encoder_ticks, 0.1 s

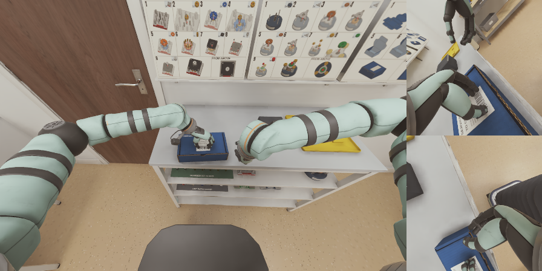R joints 88 59 -86 136 90 -94 -70, 412 -130 136, 83 20 -52, -47 -25 -84, 16, tips 13 25 104, 17 54 105, 4 54 105. L joints 73 40 -72 93 108 -57 -12, 462 -1 70, 1 -1 -100, -5 100 -1, 30, tips 12 -18 104, 17 -61 105, 4 -60 105. Torso joints 284. Base. Head 0 45. Camera 118 0 549, 65 0 -76, 0 -100 0
3048,2714,1064,3592,3070,976,1253,16,13,25,104,17,54,105,4,54,105,2876,2506,1228,3106,3276,1399,1913,30,12,-18,104,17,-61,105,4,-60,105,284,0,0,2048,2048,2557

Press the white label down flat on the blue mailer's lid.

3048,2714,1064,3590,3071,977,1250,16,13,25,104,17,54,105,4,54,105,2871,2504,1228,3100,3277,1399,1906,30,12,-19,105,17,-60,105,4,-61,105,284,0,0,2048,2049,2557
